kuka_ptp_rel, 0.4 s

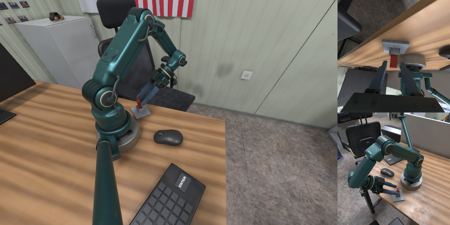R joints -25 47 89 18 94 -165, 126 95 71, -79 -4 -61, 5 -100 0, 38. Camera 38 -328 409, 33 62 -71, 89 -46 0

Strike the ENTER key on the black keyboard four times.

PTP_REL {A1 12.94, A2 -10.92, A3 6.25, A4 -3.11, A5 -3.14, A6 4.13}
